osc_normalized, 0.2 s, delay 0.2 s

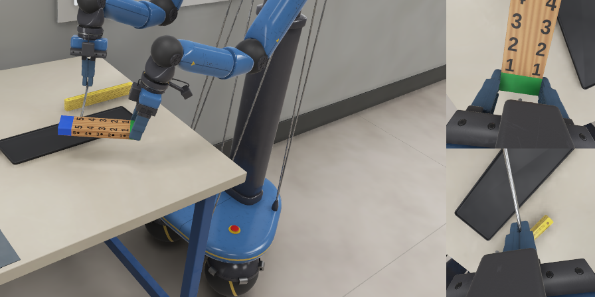R 611 -94 105, 17 20 -97, 77 -64 0, 4. L 643 163 101, 19 -17 -97, -64 -76 0, 59. Camera 1399 1039 835, -66 -51 -55, -68 71 15

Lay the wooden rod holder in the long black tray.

[0.112, 0.129, 0.001, -0.001, 0.003, 0.007, 1.00, 0.000, 0.000, 0.000, 0.000, 0.000, 0.000, -0.05]
